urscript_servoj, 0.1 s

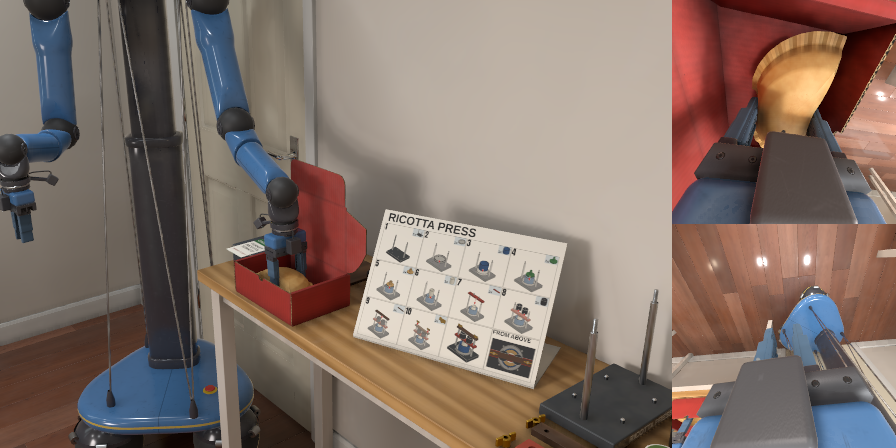R joints 5 -1 105 0 -103 45, 426 -242 159, 0 1 -100, -77 -64 0, 26. L joints 24 22 56 -1 -75 10, 524 420 62, 5 3 -100, 57 -82 0, 68. Torso joints 845. Base. Camera 2238 450 841, -94 5 -35, 5 100 -1
servoj([0.0820, -0.0228, 1.8253, 0.0058, -1.8023, 0.7916]) # right
rq_move(186) # right
servoj([0.4263, 0.3864, 0.9784, -0.0101, -1.3030, 0.1796]) # left
rq_move(70) # left
set_torso([0.845])
set_base([0.000, 0.000, 0.0000])

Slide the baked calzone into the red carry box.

servoj([0.4268, 0.4206, 0.8394, -0.0102, -1.1945, 0.1803]) # left
rq_move(79) # left
set_base([0.000, 0.000, 0.0001])
